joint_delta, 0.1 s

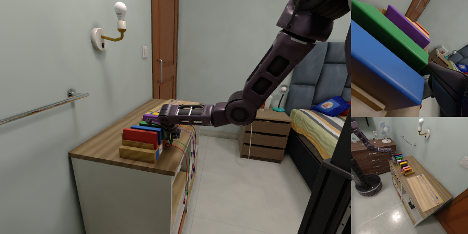R joints 6 21 43 62 -26 -74 89, 243 -577 811, 5 -3 -100, -61 -79 0, 11, tips 14 28 104, 20 51 106, 6 51 105, -9 36 47, -18 35 42. Torso joints 822. Base. Camera 508 121 1214, -37 -87 -34, -92 38 3

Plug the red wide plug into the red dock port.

R500504501493502505498489t503521492i498489496m499491496r500500500l500500500 B500500500
